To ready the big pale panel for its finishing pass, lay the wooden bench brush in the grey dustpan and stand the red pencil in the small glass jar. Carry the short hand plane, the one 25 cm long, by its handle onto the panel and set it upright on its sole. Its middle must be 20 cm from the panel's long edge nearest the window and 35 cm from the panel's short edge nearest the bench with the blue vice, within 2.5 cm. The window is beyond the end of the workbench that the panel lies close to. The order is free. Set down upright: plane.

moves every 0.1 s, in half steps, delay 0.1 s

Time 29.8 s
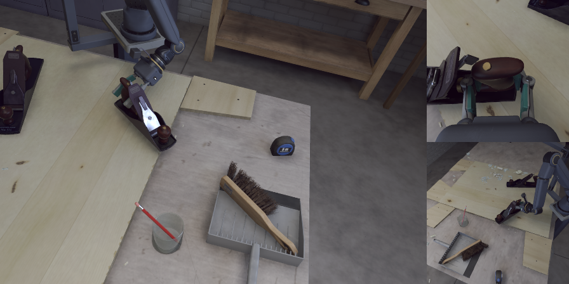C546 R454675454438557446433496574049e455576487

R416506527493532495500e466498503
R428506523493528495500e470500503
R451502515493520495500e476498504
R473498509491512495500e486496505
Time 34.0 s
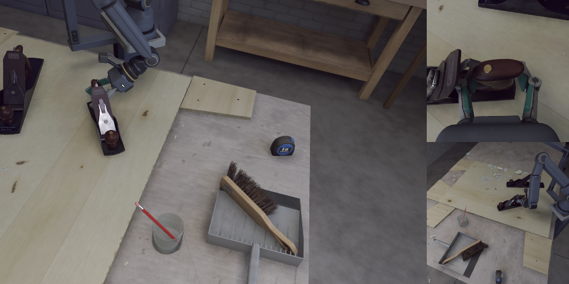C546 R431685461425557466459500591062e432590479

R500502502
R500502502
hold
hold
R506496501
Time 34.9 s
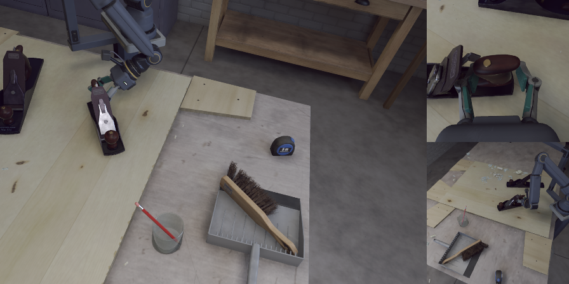C546 R434683462426558466458500591062e431591479

R546456521500500500534e491512495
R546446521e515480509
R542440520e545438530
R536440516e555420549
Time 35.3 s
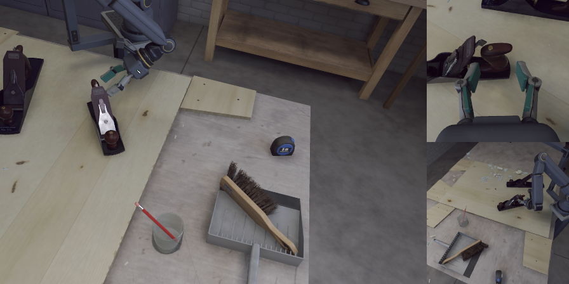C546 R444673467426558466458500591062e431590479

R527446511e550424557
R519460508e535446547
R513476505e521470530
Re509486513
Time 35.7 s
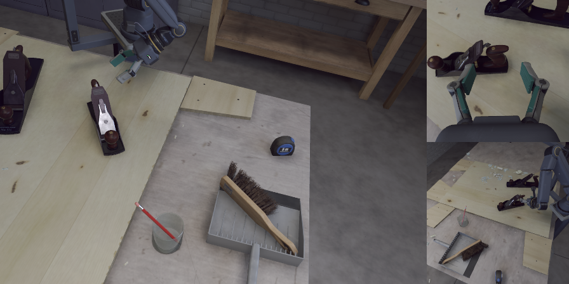C546 R450662470426558466458500591080e441575490

R500498500
hold
hold
hold
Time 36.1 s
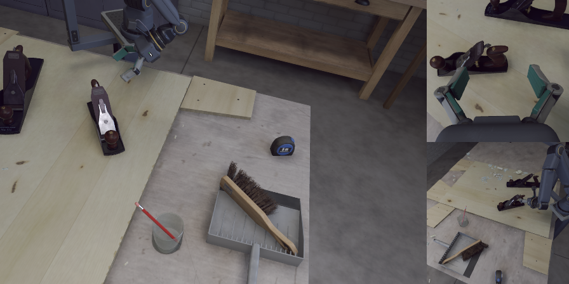C546 R451660470426558466458500591096e442573492

hold
hold
hold
hold
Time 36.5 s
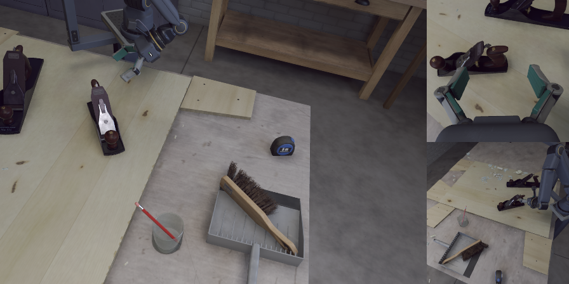C546 R451660470426558466458500591096e442573492

hold
hold
hold
hold
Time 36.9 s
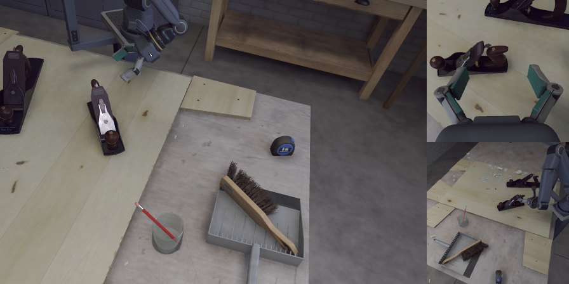C546 R451660470426558466458500591096e442573492

done
